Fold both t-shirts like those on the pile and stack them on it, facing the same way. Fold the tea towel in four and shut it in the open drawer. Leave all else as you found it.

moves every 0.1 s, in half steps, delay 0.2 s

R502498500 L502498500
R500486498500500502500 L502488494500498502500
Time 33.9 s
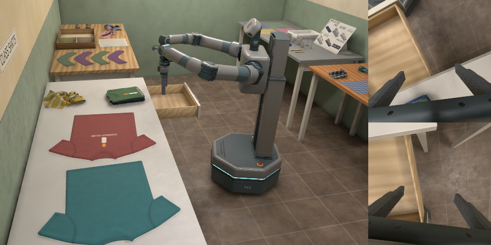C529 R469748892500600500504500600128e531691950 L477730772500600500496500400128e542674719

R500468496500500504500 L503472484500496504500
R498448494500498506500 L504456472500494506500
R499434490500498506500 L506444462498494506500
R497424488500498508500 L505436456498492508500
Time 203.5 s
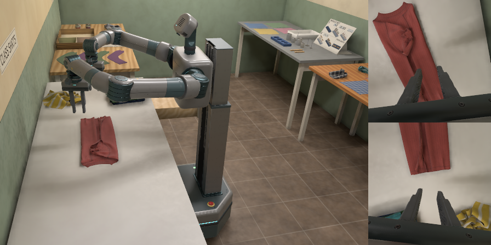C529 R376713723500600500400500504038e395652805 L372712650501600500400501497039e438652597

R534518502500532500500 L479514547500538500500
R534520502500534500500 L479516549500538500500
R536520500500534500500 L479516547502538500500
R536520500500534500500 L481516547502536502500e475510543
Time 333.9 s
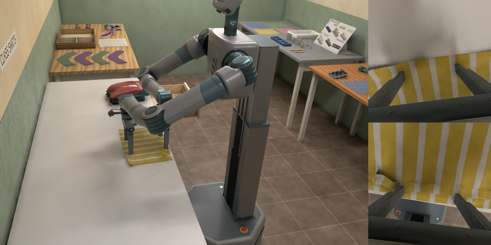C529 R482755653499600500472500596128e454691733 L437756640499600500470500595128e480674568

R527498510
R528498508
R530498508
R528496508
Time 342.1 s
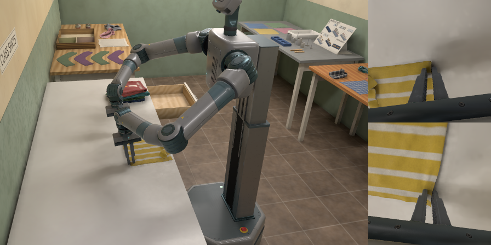C529 R421757674509600503404509472013e443662749 L445757604510599503405510470013e499679542

L506502500
R506504502 L506502500
R506504502 L508504500
hold
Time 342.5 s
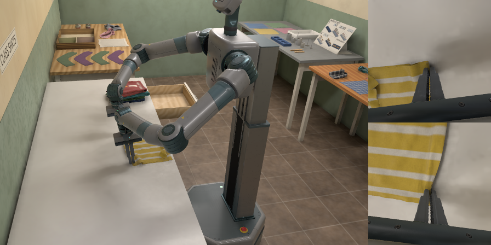C529 R422757675510599503405510472005e443662749 L446757604510599503405510470004e499679542

R506502502 L506502500
hold
R504504502
hold
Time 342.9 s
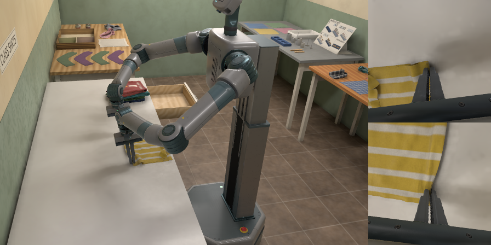C529 R423757675510599503405510472005e443662749 L446757604510599503405510470004e499679542

hold
R502480504500496502500 L502480498500498502500
R500456504500492504500 L500456496500496502500
R496434504 L496434494500494504495
R494424500498496506495 L494424494498496506500
R492424498498498506500 L492424496498498506500
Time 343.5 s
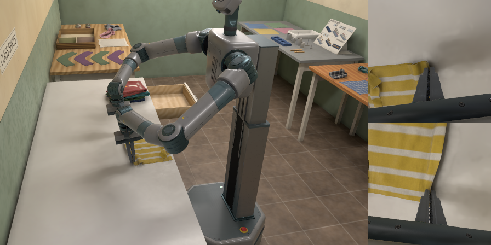C529 R422753675509600503405509469003e443660750 L446753604509600503405510469003e499679541

R488424497498500506500 L488424497498500506500
R484424497498500506500 L484424495498500506500
R480424495498500506500 L480424495498500506500
R476422493498500508500e490458497 L474424493498502506500
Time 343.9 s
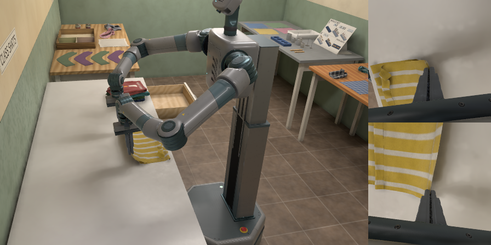C529 R421741675505600502405506468002e442654753 L445740603506600502405506468002e498673538

R472422492500502508500e490454497 L469422490498502508500
R466420492498502508500 L461420488498502508500
R461420490498502508500 L455420487498502508500
R457422489498502508500 L451422485498502508500
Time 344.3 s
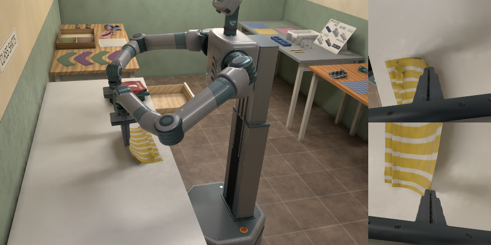C529 R416728674501600500405501469002e441647754 L440728602502600501405502469002e495667538

R455424487498504508500 L447424485496504508500
R453428487498504508500 L443428483496502508500
R451432487498504508500 L443432483496504508500
R449436485497502510500 L443438483497502510500
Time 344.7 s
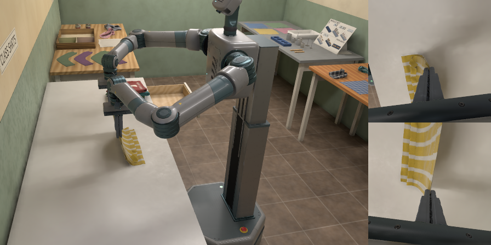C529 R409715672497600499405497470002e440641753 L431715599498600499405497470002e491659538

R449442485499502510500 L443442485497502510500
R451448487499502510500 L443448485497502510500
R449452487500502508500e492474471 L443452485497502510500
R449456487498502508500e492476471 L443456485498502508500
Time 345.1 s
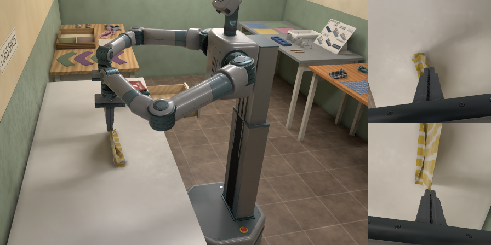C529 R400705669493600498404492472002e438635750 L421705597493600498404493471002e488653540

R445456485498502508500e492478469 L441458485498502508500
R445460487497502510500e492482471 L441460485498502508500
R443460487497502510500e492484467 L439462482497502510500
R441462485497502510500e492486465 L435460482497502510500
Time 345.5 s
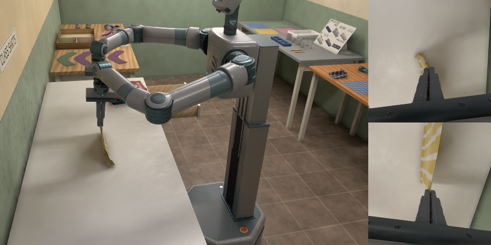C529 R391698667489599497404488473002e437631746 L411698594489599497404489473002e484647543

R439464484497502510500e492486461 L435464482497502510500
R439468484497502510500 L433466482497502510500
R437470484 L433470480497502510500
R433472482498502508500 L431472480497502510500
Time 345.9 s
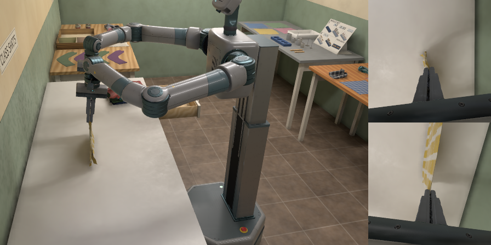C529 R381692664484599495405483474002e436628741 L400692591485599496405484474002e481642547

R433474482499502510500 L429474480496500508500
R431478482499502510500 L427480480496500508500
R435482482499502510500 L431484480496500508500
R453488487 L451488487498502508500
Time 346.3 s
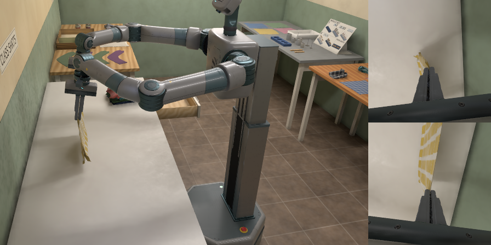C529 R369688661480598494405479475002e435626734 L388688588481598495405480475002e477638553

R476492495
hold
L502496498
hold
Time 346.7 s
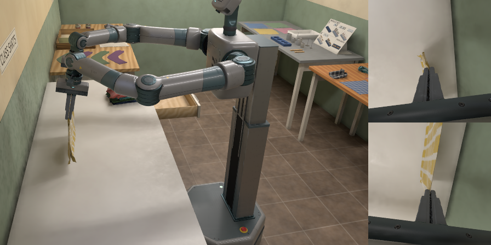C529 R361687659477597494406477476002e434626727 L380687586477597494406477476002e474635559

hold
hold
hold
R502500500500500502500
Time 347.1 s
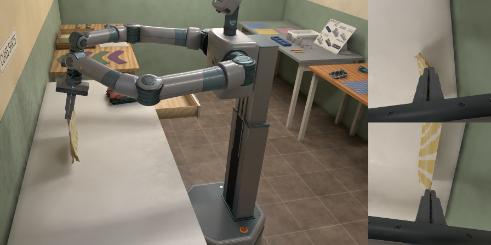C529 R362686659477597494406476476002e434625727 L380686586477597494406476476002e474635559

hold
hold
hold
hold
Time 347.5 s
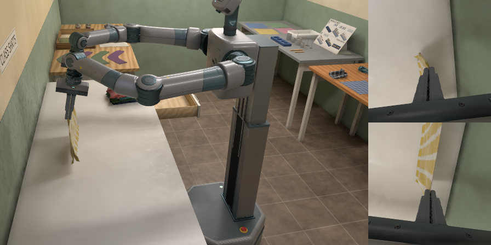C529 R361687659476597494406476476002e434626727 L380687586477597494406476476002e474635559

hold
hold
hold
hold
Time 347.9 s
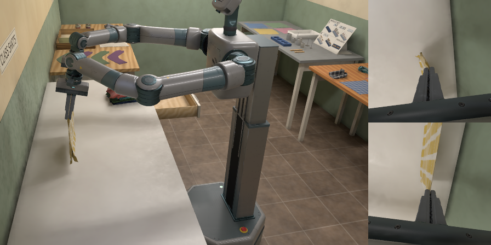C529 R361687659476597494406476476002e434626728 L380687586477597494406476476002e474635559

hold
hold
hold
hold
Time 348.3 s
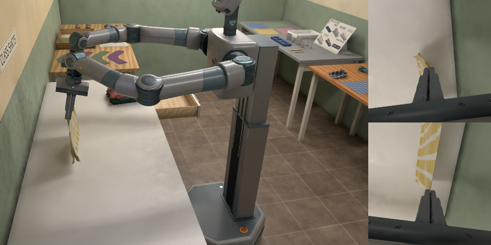C529 R361687659476597494406476476002e434626728 L380687586477597494406476476002e474635559

hold
hold
hold
hold
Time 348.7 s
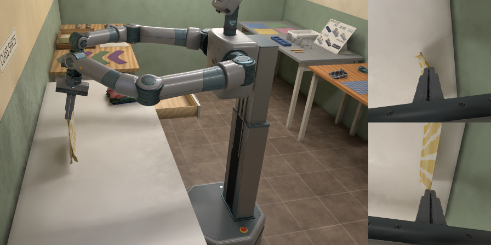C529 R361687659476597494406476476002e434626728 L380687586477597494406476476002e474635559

hold
hold
hold
hold
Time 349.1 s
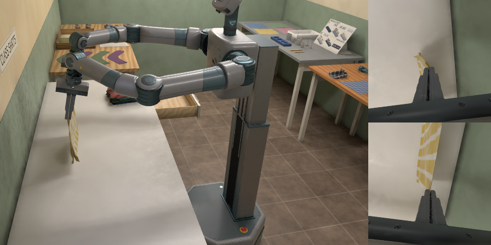C529 R361687659476597494406476476002e434626728 L380687586477597494406476476002e474635559

hold
hold
hold
hold
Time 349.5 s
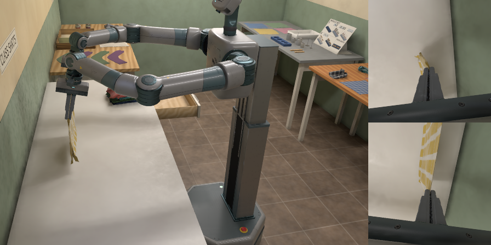C529 R361687659476597494406476476002e434626728 L380687586477597494406476476002e474635559

hold
hold
hold
hold
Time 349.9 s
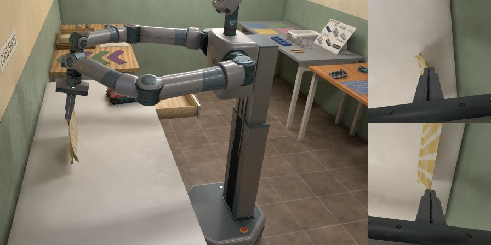C529 R361687659476597494406476476002e434626728 L380687586477597494406476476002e474635559

hold
hold
hold
hold
